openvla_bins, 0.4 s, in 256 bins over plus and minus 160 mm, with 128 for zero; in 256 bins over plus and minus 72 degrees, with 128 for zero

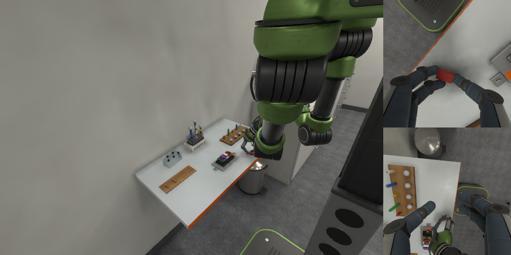R 491 -95 1147, 9 86 51, 81 24 -53, 40, tips 0 -29 145, 12 28 147, -12 28 147. L 362 153 1135, 9 86 51, -98 1 17, 15, tips 0 17 144, 12 -21 147, -12 -9 143. Base. Camera 1611, -9 -85 -51

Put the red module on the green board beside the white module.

112 128 134 128 127 128 66 128 132 127 128 125 127 128 124 127 108 117 118 128 133 131 0 128 130 129 128 127 128 128 126 129 128 128 128
